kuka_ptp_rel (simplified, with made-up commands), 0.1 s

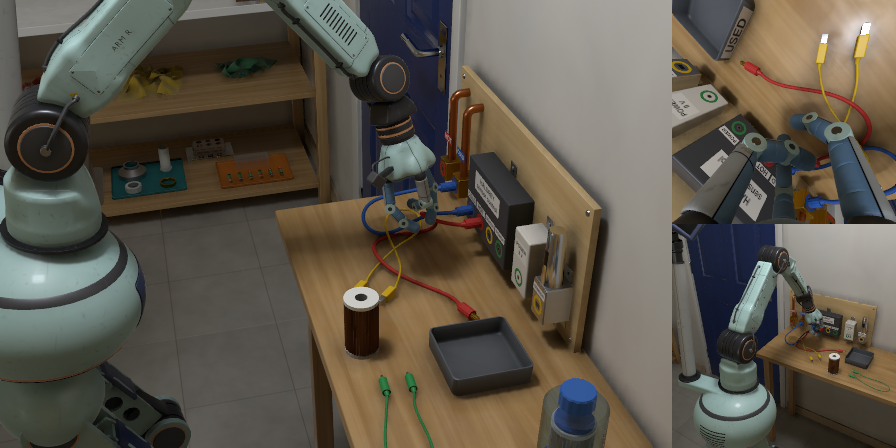R joints 10 31 101 149 -29 100, 530 -161 117, 19 -31 -93, -8 94 -32, 24, tips 0 26 111, 15 8 147, -15 8 146. Torso joints 277. Base. Camera -37 -1307 920, 28 80 -53, 93 -35 -3

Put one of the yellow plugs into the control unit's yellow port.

PTP_REL {A1 -0.81, A2 1.58, A3 -2.84, A4 0.08, A5 -6.12, A6 5.84}
GRIP(24.1)
